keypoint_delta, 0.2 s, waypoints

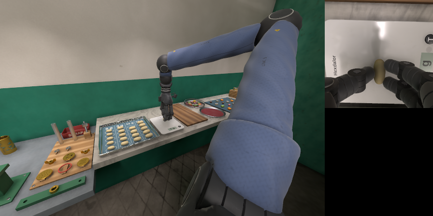R 22 346 668, 0 100 0, 42 0 -91, 13, tips 0 -18 177, 15 17 179, -15 18 178. Base. Head -56 22. Camera 406, 0 38 92, 100 0 0

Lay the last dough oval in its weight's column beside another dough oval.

R461484495506499489495499512t500505498i500496499m500496499 B500500500
